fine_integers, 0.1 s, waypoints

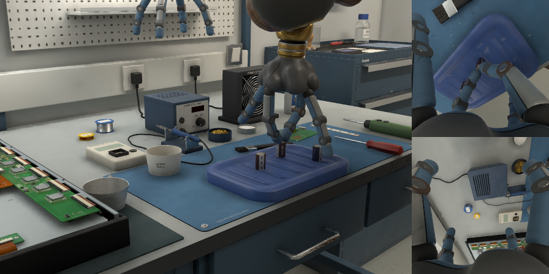R 746 -360 1090, 0 0 -100, 17 99 0, 195, tips 0 -110 179, 109 0 179, 0 109 179, -109 0 179. L 454 -20 876, 6 -6 -100, -71 -70 0, 2, tips 0 10 179, 127 0 172, 0 -12 179, -124 0 173. Camera 544 1024 1168, 8 -96 -27, -100 -8 -1
74629,-36001,109001,-2670,-31257,47,19540,0,-10957,17893,10937,2,17900,0,10938,17899,-10939,2,17899,45442,-2049,87606,28678,-11993,1278,203,0,980,17861,12705,3,17239,-49,-1183,17855,-12402,4,17332

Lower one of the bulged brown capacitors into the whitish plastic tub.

74703,-36006,108980,-2585,-31265,-70,19540,0,-10955,17894,10935,2,17900,0,10936,17900,-10935,2,17900,45644,-2039,89931,28683,-11987,1279,0,0,154,17367,12965,3,17051,13,90,17120,-11915,4,17625
